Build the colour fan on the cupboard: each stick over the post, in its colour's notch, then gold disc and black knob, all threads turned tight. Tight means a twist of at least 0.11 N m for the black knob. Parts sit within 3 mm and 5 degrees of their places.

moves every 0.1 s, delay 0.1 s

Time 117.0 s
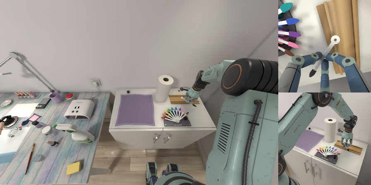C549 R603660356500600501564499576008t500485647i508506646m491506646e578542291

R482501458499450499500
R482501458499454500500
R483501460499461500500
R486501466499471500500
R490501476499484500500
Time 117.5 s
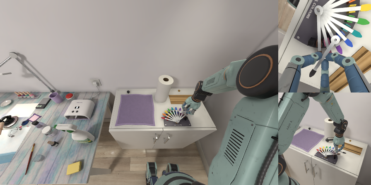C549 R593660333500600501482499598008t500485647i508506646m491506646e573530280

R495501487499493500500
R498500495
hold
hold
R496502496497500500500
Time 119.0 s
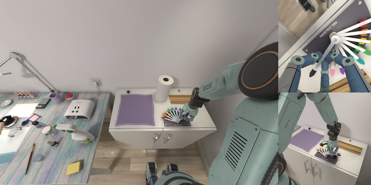C549 R587663323501600497467504594008t500485647i508506646m491506646e570528278

R501501500
R501501500
R501501501
R500502501
R499502500
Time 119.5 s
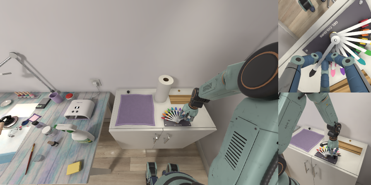C549 R588664323501600497467504594008t500485647i508506646m491506646e571528279

hold
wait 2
Rt500502499i499499499m501499499
Rt500501500i499500500m501500500
Rt500498500i502501500m498501500
Rt500496500i503501500m496502500
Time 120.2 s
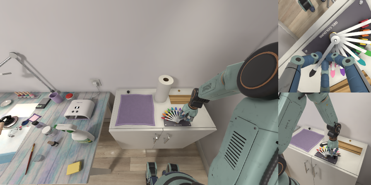C549 R587664323501600497467504594008t500485647i508507646m491507646e571529279

Ri503501500m497501500
Rt500499500i504502500m497501500
Rt500501499
Ri503500500m498500500
R500496500t500501500
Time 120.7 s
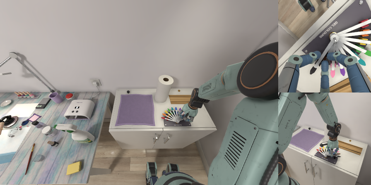C549 R587664323501600497467504594016t500482647i512509646m487508646e571529279

R500489500t500501500
R500485500
R500484500
R501487500
R500494499
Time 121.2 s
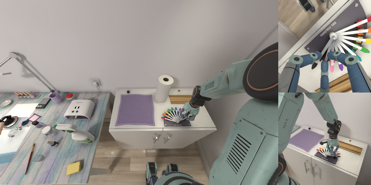C549 R587658323501600497467503594016t500483646i514508646m486508646e569526275

hold
hold
hold
Rt500497502i503502502m497502502
Rt500481506i517510506m483510506
Rt500458506i537521506m463521506
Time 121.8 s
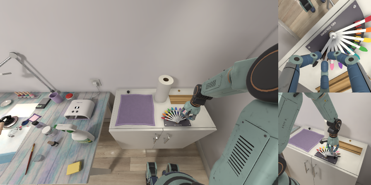C549 R587657323501600497467504594017t500483647i514508646m486508647e569525274

Rt500446500i548528500m452528500
Rt500455494i541524494m459524494
hold
Ri511506496
Rm496502498
